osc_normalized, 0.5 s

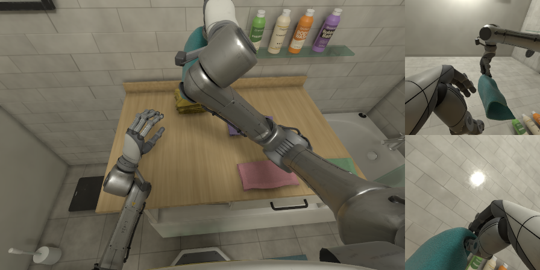R 642 -44 1379, 75 -4 -66, 66 -3 75, 5, tips 17 43 133, 25 65 135, 7 63 135, -11 58 131. L 528 121 1146, 75 -66 5, 5 -2 -100, 57, tips 13 -14 134, 25 -88 135, 7 -88 136, -12 -89 131. Base. Head -5 52. Camera 129 25 1590, 61 -7 -79, -8 -100 2

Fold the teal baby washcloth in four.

[-0.015, 0.080, 0.144, -0.014, -0.039, -0.089, 1.00, 0.000, 0.000, 0.000, 0.000, 0.000, 0.000, 0.000, 0.000, 0.000, 0.000, 0.000, 0.000, 0.146, -0.278, 0.134, -0.250, -0.301, 0.083, -0.08, 0.000, 0.000, 0.000, 0.000, 0.000, 0.000, 0.000, 0.000, 0.000, 0.000, 0.000, 0.000, 0.000, 0.000, 0.000, 0.000, 0.000]
